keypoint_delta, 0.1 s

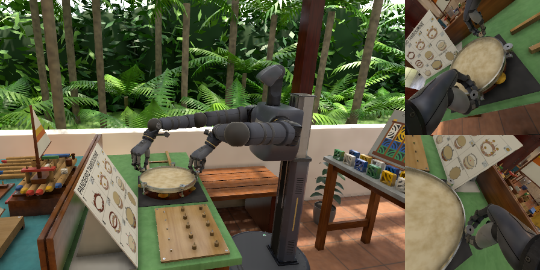R -279 512 1237, 0 100 0, -57 1 -82, 20, tips 15 29 124, 24 64 125, 6 64 125, -10 40 65, -21 39 59. L -5 512 1220, 0 100 0, 90 0 44, 18, tips 16 -30 124, 24 -64 125, 6 -64 125, -10 -41 65, -21 -39 59. Base. Camera 581, 1 26 97, 100 -4 0

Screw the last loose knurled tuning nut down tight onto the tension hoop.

R501500499494501481505500519t502516495i499493498m500494498r500500497l501500497 L500500499487500485512500514t501485496i498507498m500507498r500500497l501499497 B500500500
